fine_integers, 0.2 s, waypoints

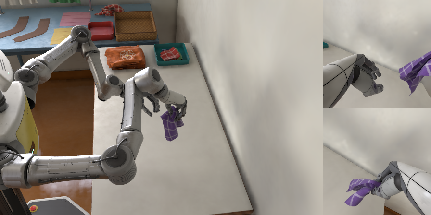R 713 16 339, 0 0 -100, 100 -10 0, 0, tips 17 41 135, 29 52 135, 6 54 136, -11 51 132. L 643 173 222, 44 -63 -64, -83 -56 -2, 23, tips 15 -32 135, 25 -70 135, 6 -71 135, -11 -71 131. Base. Camera 498 -952 1288, 12 73 -68, 99 -14 2
71273,1550,33945,-23246,-21104,-81,0,1689,4116,13532,2898,5200,13506,624,5391,13637,-1114,5104,13165,64254,17279,22193,22412,-12034,10646,2270,1542,-3173,13459,2485,-7032,13510,648,-7094,13484,-1143,-7098,13089,0,0,0

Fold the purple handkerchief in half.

71334,1624,34093,-23249,-21113,-108,0,2042,6855,12379,2139,3867,12859,565,4461,13138,-1115,5098,13165,65155,15128,23193,22161,-9519,13160,2337,1537,-3094,13476,2486,-7092,13496,645,-7175,13514,-1145,-7082,13104,7,-1,3
